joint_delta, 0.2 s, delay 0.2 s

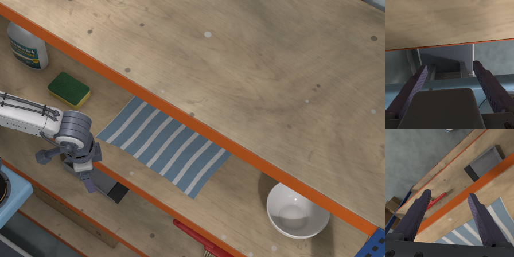R joints 63 -11 120 6 68 -18, 425 -416 1054, 11 0 -99, 72 69 8, 65. L joints -57 -1 127 0 54 57, 436 -56 971, 0 0 -100, 0 -100 0, 80. Torso joints 630. Camera -61 -917 2434, 46 23 -86, 55 -84 7

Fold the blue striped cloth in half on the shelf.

R463480527549463879493 L500500500500499500500
